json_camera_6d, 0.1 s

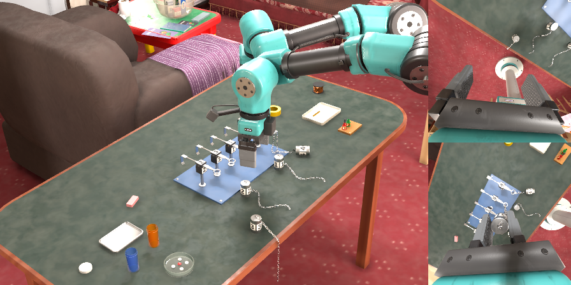R 123 -206 1804, 4 53 85, 100 -2 -4, 29. L 98 19 1477, 4 84 54, 35 -52 78, 94. Camera 1140, -4 -84 -54
{"right": {"position": [0.123, -0.206, 1.804], "rotation": [0.000, -0.848, 0.529, 0.999, -0.022, -0.037], "gripper": 0.029}, "left": {"position": [0.098, 0.019, 1.477], "rotation": [-0.937, -0.155, 0.315, 0.348, -0.519, 0.781], "gripper": 0.094}}

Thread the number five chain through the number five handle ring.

{"right": {"position": [0.123, -0.203, 1.804], "rotation": [-0.001, -0.848, 0.529, 0.999, -0.023, -0.035], "gripper": 0.025}, "left": {"position": [0.098, 0.019, 1.477], "rotation": [-0.936, -0.155, 0.315, 0.348, -0.519, 0.781], "gripper": 0.094}}
